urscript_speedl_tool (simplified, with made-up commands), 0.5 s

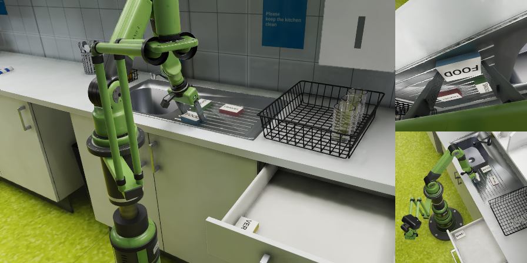R -49 561 1238, 26 92 30, -75 0 66, 82. Camera 1408, -3 45 89, 100 6 0

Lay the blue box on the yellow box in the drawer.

speedl(in_tool([0.014, -0.088, -0.106, 0.10, -0.07, 0.14]), a=5)
rq_move(71)
